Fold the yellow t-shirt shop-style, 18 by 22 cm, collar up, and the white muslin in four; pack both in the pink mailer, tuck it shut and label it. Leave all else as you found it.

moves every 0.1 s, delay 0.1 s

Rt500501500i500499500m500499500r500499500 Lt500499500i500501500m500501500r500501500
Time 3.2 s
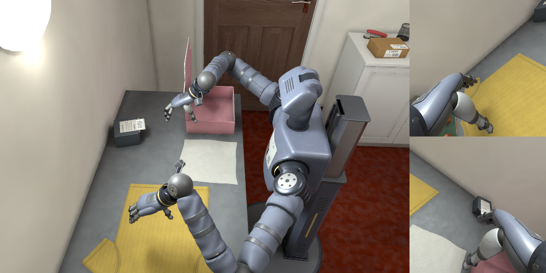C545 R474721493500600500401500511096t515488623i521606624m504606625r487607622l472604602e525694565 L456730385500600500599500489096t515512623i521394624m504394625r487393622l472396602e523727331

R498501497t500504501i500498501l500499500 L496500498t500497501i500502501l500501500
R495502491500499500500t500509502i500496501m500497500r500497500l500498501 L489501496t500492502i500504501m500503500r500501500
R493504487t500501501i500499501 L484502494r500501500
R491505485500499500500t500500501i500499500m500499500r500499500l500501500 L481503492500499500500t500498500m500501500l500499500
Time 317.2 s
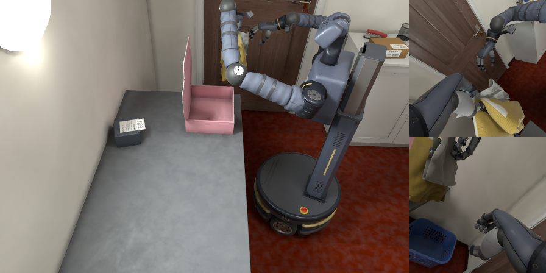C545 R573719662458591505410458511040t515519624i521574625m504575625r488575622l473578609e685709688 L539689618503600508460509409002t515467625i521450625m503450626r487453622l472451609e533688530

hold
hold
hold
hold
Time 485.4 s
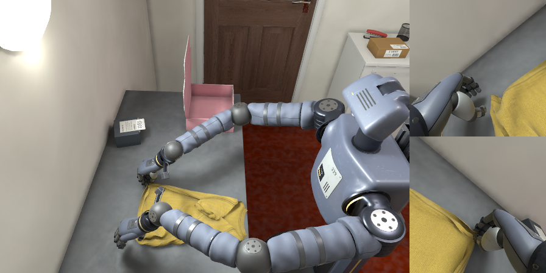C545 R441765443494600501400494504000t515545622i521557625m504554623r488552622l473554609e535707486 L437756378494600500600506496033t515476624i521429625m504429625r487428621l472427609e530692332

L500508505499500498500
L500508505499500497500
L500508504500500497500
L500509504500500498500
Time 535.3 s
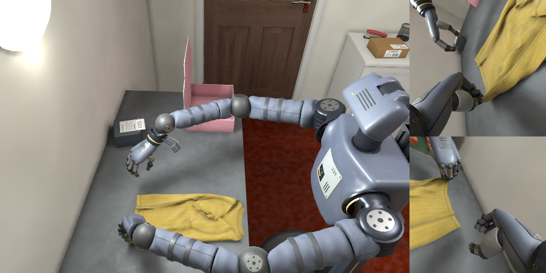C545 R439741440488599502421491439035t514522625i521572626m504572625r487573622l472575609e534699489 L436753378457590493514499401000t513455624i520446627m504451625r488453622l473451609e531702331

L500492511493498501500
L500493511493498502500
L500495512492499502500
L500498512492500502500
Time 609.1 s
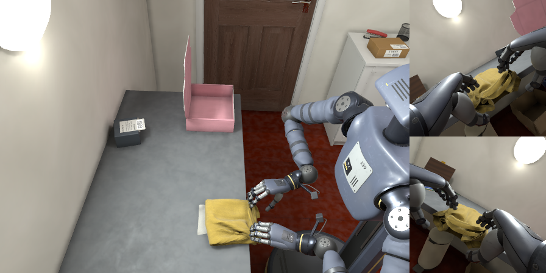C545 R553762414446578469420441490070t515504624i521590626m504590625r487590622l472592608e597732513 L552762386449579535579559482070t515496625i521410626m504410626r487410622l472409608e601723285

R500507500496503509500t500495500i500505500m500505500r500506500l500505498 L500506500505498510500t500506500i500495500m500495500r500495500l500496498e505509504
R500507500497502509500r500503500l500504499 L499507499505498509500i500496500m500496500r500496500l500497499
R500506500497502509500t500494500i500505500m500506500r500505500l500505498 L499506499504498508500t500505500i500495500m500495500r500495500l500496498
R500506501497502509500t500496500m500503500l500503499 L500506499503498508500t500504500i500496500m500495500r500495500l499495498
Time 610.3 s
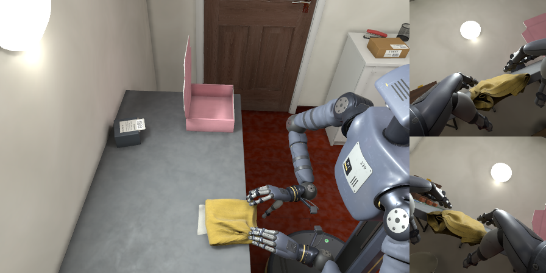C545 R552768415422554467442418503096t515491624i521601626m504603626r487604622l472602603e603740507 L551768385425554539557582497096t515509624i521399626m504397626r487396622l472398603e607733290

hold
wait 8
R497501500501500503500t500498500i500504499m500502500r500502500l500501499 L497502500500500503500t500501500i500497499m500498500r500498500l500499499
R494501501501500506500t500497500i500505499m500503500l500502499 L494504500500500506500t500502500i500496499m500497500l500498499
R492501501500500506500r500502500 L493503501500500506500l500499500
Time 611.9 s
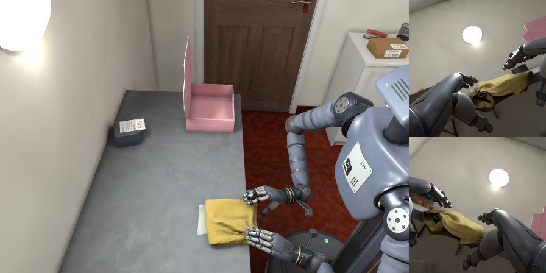C545 R548768415418547468450414503096t515488623i521604625m504606626r487606622l472604602e602740506 L547769385421547540551586498096t515511623i522395624m504394626r487394622l472397603e605735293

R489500501 L489500501
R489500501 L489500501
R490499500 L490500501
R492498500 L491500500
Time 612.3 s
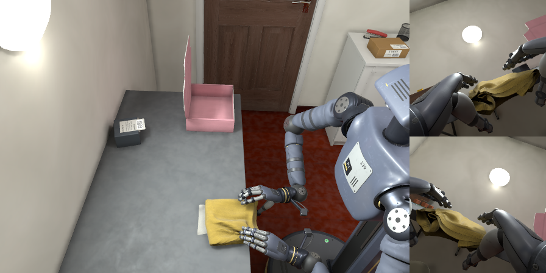C545 R543768415418547468450414503096t515488623i521604625m504606626r487606622l472604602e600739506 L542769385421547539550586497096t515511623i522395624m504394626r487394622l472396602e603735293

R494498501t500504501i500498501m500496500r500496500l500497502 L493499500t500497501i499504501m500504499r501504500l500503502
R495497501t500503501m501500500r500493500l500495503 L494495500e494496500
R496495500t500510503i499494502m501496500r500493500l500495503 L495491501t500494501i500506501m500503500r500503500
R497495500t500505501i500496500m500496500 L497492500t500495501i500501500r500506500l500504502
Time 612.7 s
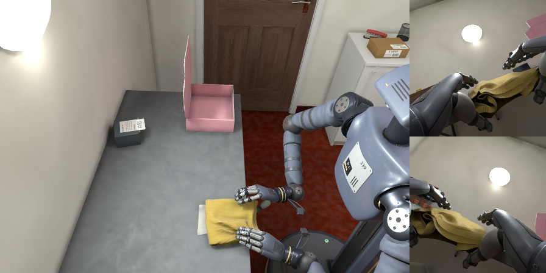C545 R540767416418547468450414503096t515491624i521602625m504604626r487602622l472602604e599738506 L538768386421547539550586497096t515509624i521398625m504397625r488397622l472398603e602734294

R499496500t500504500i500497500r500496500l500496502 L499495500t500491502i500503501m500502501r500506500l500505503
R500496500t500501499i500498499m500495500r500496500 L500496500t500496500i500504500m500505500l500503501
R500497500t500502499i500497499m500495499r500496500l500496502 L500496500t500497500i500504500m500509500r500505500l500503501
R500497500t500504500i500496500m500495500r500496500l500497501 L500497500m500504500r500505500l500503501
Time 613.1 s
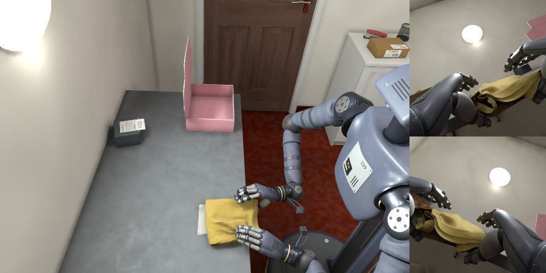C545 R539765416418547468450414503087t515497625i521597626m504599625r487596622l472597606e598738506 L537766386421547539550586497085t515501625i521403626m504400626r488403622l472403606e601733293

R501498500500500499500t500505500i500495500m500495500r500496500l500496502 L501497500500500499500t500498500i500502500m500505500r500505500l500504502
R501498500t500505500i500495500m500494500r500496500l500497501 L502497500t500497500i500503500m500505500r500504500
R502498500t500505500i500496500m500495500r500496500l500495502 Lt500493500i500507500r500505500l500503501
R502498500t500505500i500495500m500495500r500495500 L502498500500500499500t500497500i500508500m500505500r500505500
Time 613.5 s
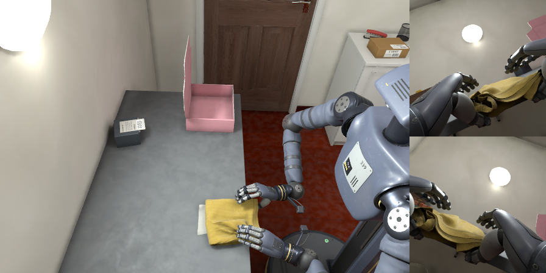C545 R539764415418548468449414503075t515502624i521591625m504592625r487592622l472592608e598738507 L538764386422548539551586497077t515499625i521406626m504408625r488409622l473409609e601733293

R502499500500500499500t500505500i500495500m500495500r500495500l500494501 L502498499t500494500m500505500r500505500l500505500
R503499500t500504500i500495500m500495500r500495500l500496500 L503499499t500498500m500505500r500504500
R503499500500500499500t500504500i500495500m500495500r500495500e498498501 L504499500500500499500t500494500i500503500m500505500r500505500l500503500
R504499500500500499500t500504500i500495500m500495500r500495500l500498499 L504499501t500498500m500505500l500502500
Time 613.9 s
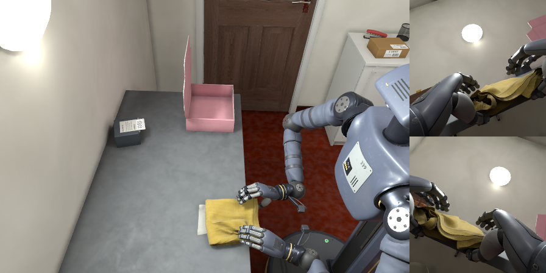C545 R540763415419549468448415503063t515507624i521585625m504586625r487586622l472585610e599737507 L539764385422549539552585497065t515493625i521414626m504414626r488415622l473415609e602732292

R503499500500500499500t500504500m500496500l500498500 L503500500500500499500t500498500i500503500m500504500
R502500500t500502500i500499500m500499500r500495500l500495500 L502500500t500497500i500504500
Rt500508500i500496500m500498500r500495500l500495500
Rt500502500i500498500m500499500r500497500l500497500 Lt500497500
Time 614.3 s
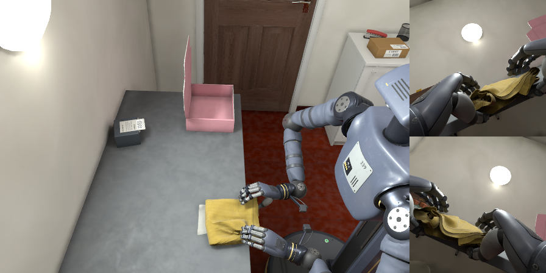C545 R541763416419550468447415503055t515511624i521581625m504581625r487580622l472582609e599737508 L540763386423550539553585497057t515491625i521418626m504419626r488419622l473417609e602732292

Rt500508499i500495499m500497499r500497500l500497500 Lt500500499m500501500r500505500l500504500
Rt500498500i500502500m499500500r500504500l500504500 Lt500493499i500504499m500504499r500507500l500506500
Rm500501500 Lt501486498i500508499m500506499l500506500
Lt501483498i500510499m500507499r500505500l500505500
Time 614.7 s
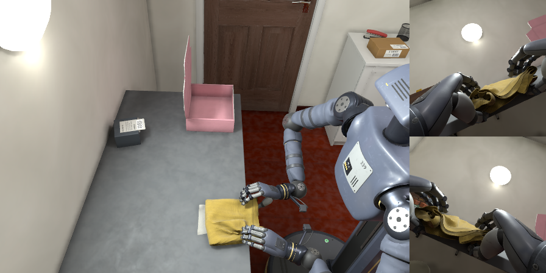C545 R541763416419550468447415503046t515517624i521577625m504579625r487577622l472579609e599737508 L540763386423550539553585497052t515487624i521421626m504420625r488423622l473421609e602732292

Lt500503500i500498500m500499500r500501500l499500500
Lt499510501i500493500m500495500r500493500l500493500
Lt499512501l500493500
Lt500505501m500497501
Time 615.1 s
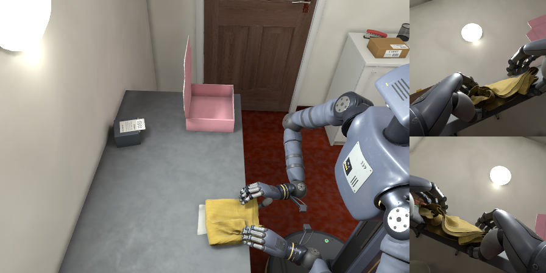C545 R541763416419550468447415503052t515514624i521580625m504581625r487581622l472583609e599737508 L540763386423550539553585497044t515482624i521423625m504423625r488425622l472422610e602732292

hold
Ll500499500
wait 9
R501499500 L502500500
R501498500 L504499500
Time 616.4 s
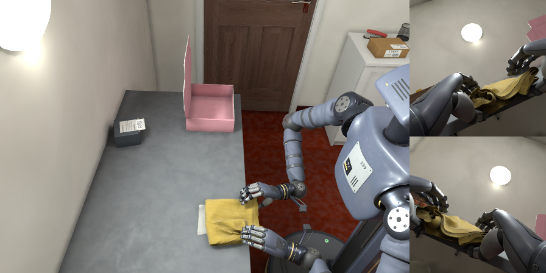C545 R541763416419550468447415503052t515514624i521580625m504581625r487581622l472583609e599737508 L540763386423550539553585497052t515487625i521420625m504420626r488419622l473417609e602732292

R502498500 L506498499
R502498500 L506498499
R502497500 L505498500
R502497500i500499500m500499500r500499500 L505497500t500499500m500501500r500503500l500503500
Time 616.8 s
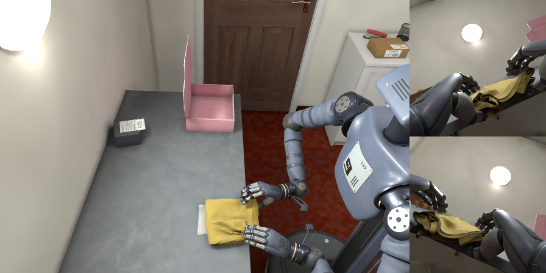C545 R542762416419550468447415502052t515514624i521580625m504581625r487581622l472583609e599737508 L543763385423550539553585497052t515487625i521420625m504420626r488419622l473417609e603732291

R502497500500500501500 L505497500500500501500r500501500l500501500
R502498500500500502500t500502500m500500501r500497500l500497500 L505497500500500502500t500498500r500503500l500503500
R501498500500500502500t500501500m500499500r500499500l500499500 L504496500500500502500t500499500i500501501r500499500l500499500
R501498500500500502500 L504496500500500502500
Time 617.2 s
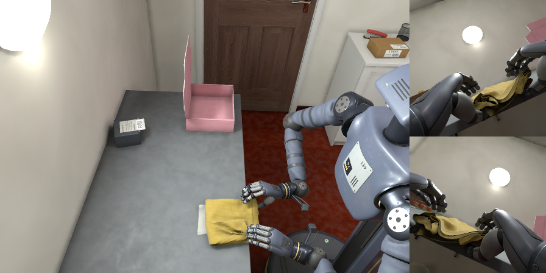C545 R543761416419548468448414502051t515514624i521580625m504580625r487579622l472581609e599737508 L545761385422548539552586497051t515486625i521420625m504420626r488421622l473419609e604732291

Rr500501500 Li500501500l500499500
hold
hold
R500500499500500501500t500503500i500499500r500495500l500494500 L498501499500500502500t500498500i500501500m500501500r500507500l500506500
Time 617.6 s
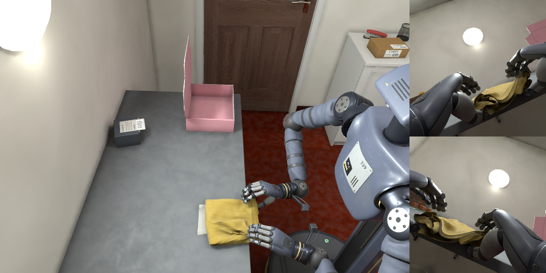C545 R543761416418547468450414502050t515514624i521579625m504579625r487580622l472582609e599737508 L545760385421547539550586497050t515486625i521421625m504420626r488420622l473418609e605732290

R501501499500500502500t500507499i500496500m500498500 L496502499500500503500t500492499i500504500m500503499
R501501500500500502500t500503500i500498500m500499500r500495500 L495502500t500497499i500501500m500501499
R500501500500500502500t500508499i500495500m500497500r500497500l500498500 L495501500500500502500t500492499i500504500m500503500r500503500l500503500
R499502500t500501500i500499500m500499500 L495501500t500499500i500501500m500501500
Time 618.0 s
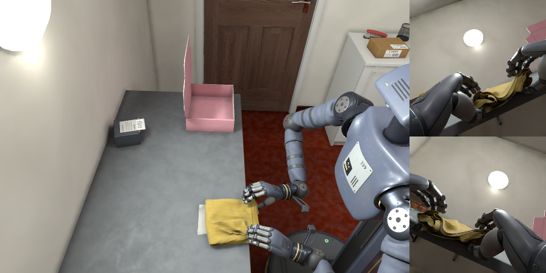C545 R543761415417545468452412503044t515519624i521577625m504578625r487574622l472576609e599737507 L544761385420545539548588497043t516481624i521423625m504422625r488427622l473424609e604733291

Rt500505499i500496499m500498500r500498500l500498500 L494501500t500494500i500504500m500502500
R498501500t500497500i500501500r500503500l500502500 L494501500t499504500i500499500r500496500l500497500
R498501501i500501500r500503500l500503500 L495501501i500499500
L497500501
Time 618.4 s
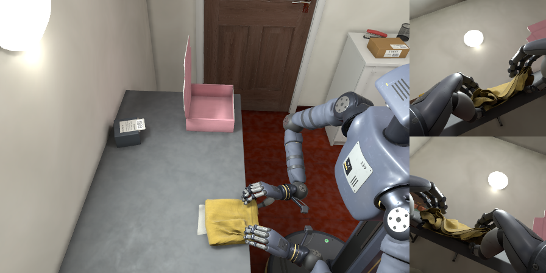C545 R543762415416544468452412503039t515521624i521574625m504576625r487574622l472576609e599738507 L541762385419544539547588497039t515479624i521425625m504424625r488426622l472424610e603733292

hold
R500500500
hold
Ri500499500r500499500l500499500 Lt500499500i500501500r500501500
R500501500t500502500r500495500l500495500 L501501500t500497500r500506500l500505500
R501502500t500508500i500496500m500498500 L501502500t501491500i500504500m500502500
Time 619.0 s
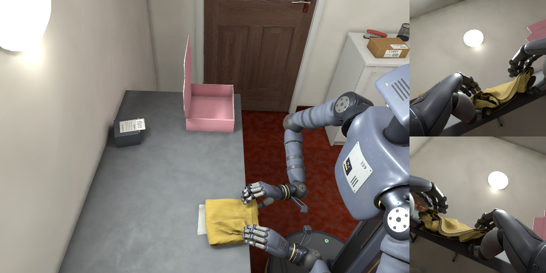C545 R542762416416544468452412503041t515519624i521575625m504576625r487575622l472577609e599738507 L541762385419544539547588497042t515482624i521425625m504424625r488424622l472423609e603733292

R502502499t500504500i500495500m500496500 L502502500t500496500i500505500m500504500
R502502499t500503500m500496500r500498500l500498500 L502502500t500497500i500505500m500504500l500502500
R501503500t500502500i500496500m500496500r500497500l500497500 L501503500t500498500i500504500m500504500r500503500l500503500
R501503500i500496500m500496500r500497500l500497500 L501503500i500504500m500504500l500503500
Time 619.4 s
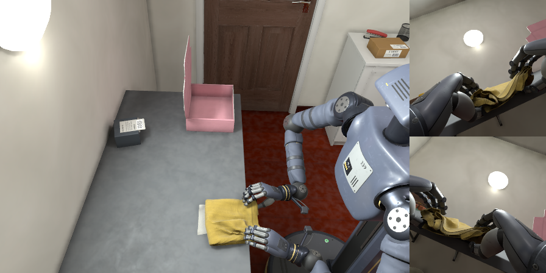C545 R543763415416544468452412503032t515524624i521570625m504572625r487570622l472572609e600738507 L541763385419544539547588497032t515476624i521430625m504428625r488430622l472428609e603733292

R501502500t500503500i500495500m500496500r500496500l500496500 L501503500t500497500i500504500m500504500r500504500l500504500
R502502500t500503500i500496500m500496500r500496500l500496500 L502502500t500497500i500504500m500504500r500504500l500504500
R502502500i500496500m500496500r500495500l500495500 L502502500t500497500i500504500m500504500r500505500l500504500
R501502500t499503500i500496500m500496500 L502502500t500497500i500504500m500504500l500504500
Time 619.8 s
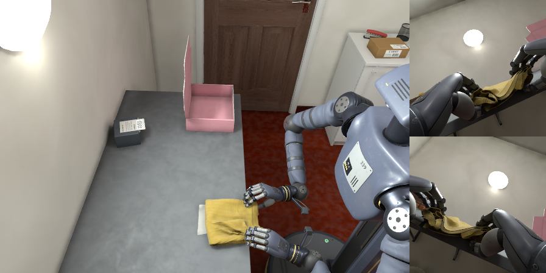C545 R544764415416544468452412503024t516527624i521565625m504567625r488566622l472568609e600738507 L542764385419544539547588497024t515473624i521435625m504433625r488435622l472433610e604734292

R501503500t499503500i500496500m500496500r500496500l500496500 L501503499t500497500i500505500m500504500r500504500l500504500e497499500
R501503500t500503500m500496500 L501502499t500496500m500504500
Rt500503500m500496500 L501501500m500504500
Rt500504500 Lt500496500
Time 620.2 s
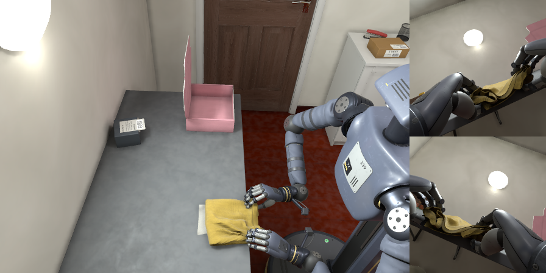C545 R544765415416544468452412503016t515530624i521561625m504562625r488561622l472563609e600739506 L542765385419544539547588497016t515470624i521440626m504438625r488439622l472437610e603734292

R501500500i500497500m500499500r500495500l500495500 Lt500496499i500504499m500501500r500506500l500506500
Rt501509497i500493498m500498499r500494500l500494500 Lt501489497i500508498m500502499
Rt502516495i500489497m500495499r500494500l500494500 Lt501483494i500511496m500504498r500506500l500506500
Rt502516494i500490496m500495498
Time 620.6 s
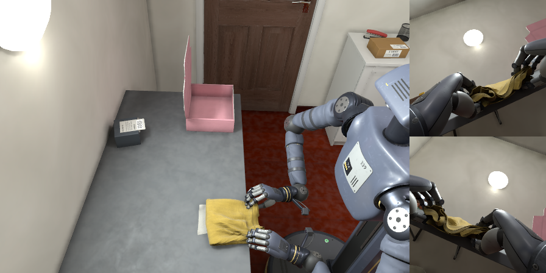C545 R544765415416544468452412503007t515536623i521557625m504560625r487556622l472558609e600739506 L543765385419544539547588497007t516464623i521443625m504440625r488444622l472442610e603734293

Rt502513496 Lm500504499
Rr500498499
Rm500496499 Li499509497
Rt502513495i499491497r500498499l500499500 Lt501487495i499510497m500504498r500501500
Ll500501500
Rt502514495r500498500
Ri499490497m500495498l501499500 Lm500504499
Rr500497500
Lt501486495
Rt502515495l500499500 Lm500505498r500501500
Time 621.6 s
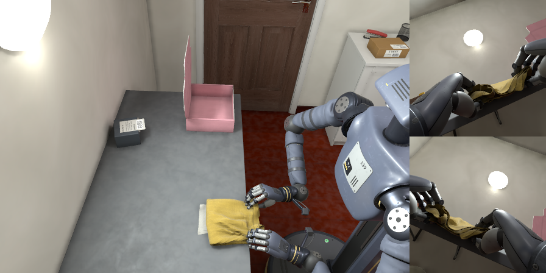C545 R544765415416544468452412503005t515537623i521556625m504558625r487554623l473554609e600739506 L543765385419544539547588497005t516463623i521443625m504442625r488447622l472445610e603734293

Ri499490496 Li499511496l501501500
hold
Ri499489496m500495498r501497499l500499500
hold
Lt501485495
Rt502516494
Rm501495498
Lr500501500
R499497500 L499497500500500499500m501505498
R498492500500500498500 L499493500500500497500l500501500
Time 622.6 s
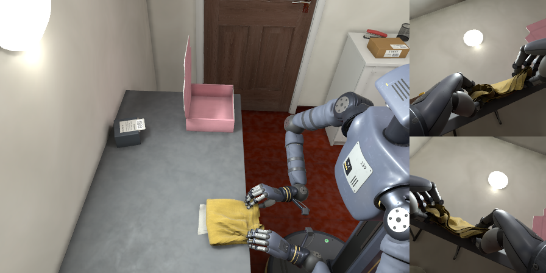C545 R544765415416544468452412502005t515537623i521556625m504557625r487553623l473553609e600739506 L543765385419544539547588497005t516462623i520443625m504442625r488448622l473446610e603734293

R498489500500500497500 L498490500500500497500
R498489500500500497500 L497488500500500497500
R497488500500500497500e494494504 L497488500500500496500
R496487500499500497500 L497488500500500496500
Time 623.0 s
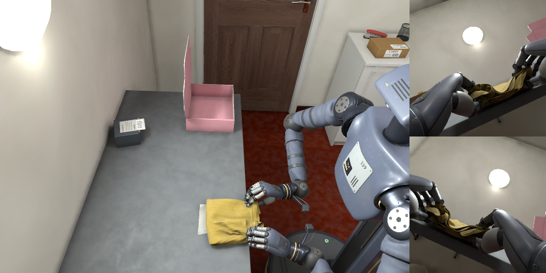C545 R543761415418548468449414502004t515537623i521556625m504557625r487552622l473553609e600738508 L542760385422548539551586497005t516462623i520443625m504442625r488449622l473447610e603732291

R496487501499500496500 L497487500500500497500
R496487501500500496500 L497487501500500496500
R496487500500500496500 L496487501499500496500
R496486500500500496500 L495486500499500496500
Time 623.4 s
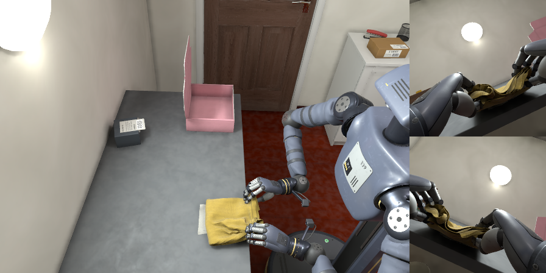C545 R542755416421552468444417503004t515537623i521556625m504557625r487552622l473553609e598735510 L540755385425553539557582497005t516462623i520443625m504443625r488449622l473447610e602729289

R496486500500500495500 L495486500500500495500
R495486500499500495500 L496486500500500495500
R494486501499500496500 L495486500500500496500
R494486501500500496500 L494487500500500496500
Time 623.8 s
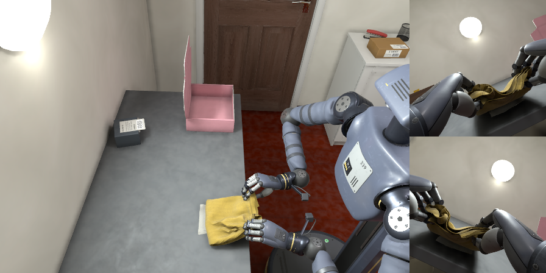C545 R540749415425558467438422503004t515537623i521556625m504557625r487552622l473553609e596733511 L538749385429558539562578497005t516463623i520443625m504443625r488449622l473447610e600727287

R494487500500500496500 L493487501500500496500e490491498
R493487500500500496500 L493487501500500496500
R492487501500500496500e490491502 L492487501500500496500
R492487501500500496500m500495498e489491502 L492487501499500496500
